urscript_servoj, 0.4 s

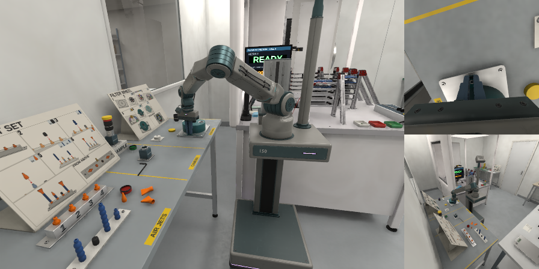R joints 43 57 -71 113 63 63 47, 33 -463 33, 0 0 -100, -20 -98 0, 8. Torso joints 514. Base. Camera 1064 -143 420, -91 -22 -35, -21 98 -5
servoj([0.7544, 0.9918, -1.2476, 1.9730, 1.1025, 1.0914, 0.8248])
rq_move(237)
set_torso([0.514])
set_base([0.000, 0.000, 0.0000])

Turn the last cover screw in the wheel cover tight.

servoj([0.7488, 1.0292, -1.2786, 1.9632, 1.1315, 1.1321, 1.0562])
rq_move(255)
set_base([0.000, 0.000, -0.0006])
